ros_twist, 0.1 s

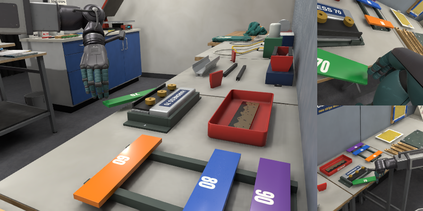R 565 96 52, 1 0 -100, 11 -99 0, 58, tips 15 11 122, 21 84 123, 4 84 123, -12 85 119, -28 86 105. Base. Camera 686 -621 262, 5 94 -35, 100 -7 -4

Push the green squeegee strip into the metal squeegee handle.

twist: {linear: {x: -0.060, y: -0.017, z: -0.039}, angular: {x: 0.01, y: 0.01, z: -0.17}}
gripper: {position: 0.058}
thumb: {thumb_x: 0.000, thumb_y: 0.000, thumb_z: 0.000}
index: {index_x: 0.000, index_y: 0.000, index_z: 0.000}
middle: {middle_x: 0.000, middle_y: 0.000, middle_z: 0.000}
ring: {ring_x: 0.000, ring_y: 0.000, ring_z: 0.000}
little: {little_x: 0.000, little_y: 0.000, little_z: 0.000}
cmd_vel: {linear: {x: 0.000, y: 0.000}, angular: {z: 0.00}}
